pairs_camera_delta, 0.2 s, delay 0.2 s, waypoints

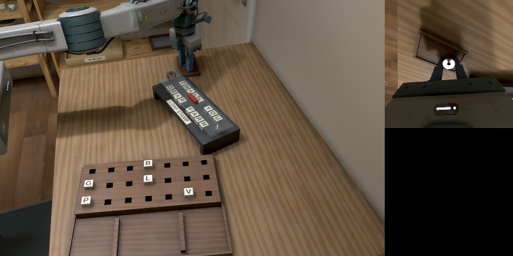R -21 -215 1218, 2 74 68, 63 51 -58, 28. Camera 697, -2 -73 -68

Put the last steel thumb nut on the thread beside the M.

position x=+1 y=-23 z=-26 rotation rx=+0.1 ry=+0.3 rz=+0.1 grip=-10
